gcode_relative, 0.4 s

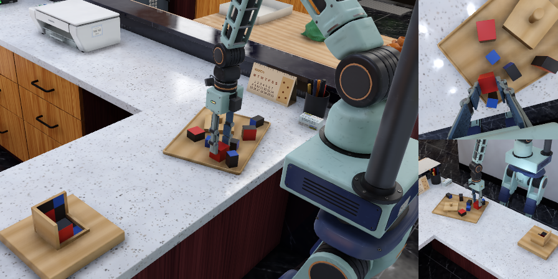R 447 -82 55, 0 1 -100, -2 -100 -1, 41. Base. Camera -278 881 793, 53 -67 -52, -75 -65 7

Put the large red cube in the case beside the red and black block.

G91 G1 X-0.2 Y-0.2 Z7.5 A0.0 B0.0 C0.0 S31.9
